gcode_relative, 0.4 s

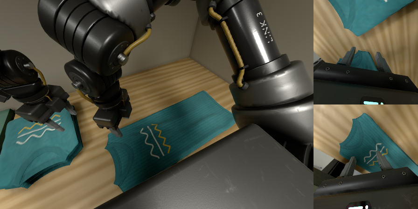R 335 -2 1001, 0 0 -100, 83 -56 0, 60. L 447 180 990, 0 0 -100, 83 -56 0, 59. Base. Head -25 51. Camera 119 -31 1333, 57 -27 -77, -42 -91 0

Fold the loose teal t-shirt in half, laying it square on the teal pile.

T1 G91 G1 X0.0 Y-0.9 Z-0.1
T2 G91 G1 X0.7 Y-1.1 Z-0.4
M100 (base) 0.0 0.0 -9.6
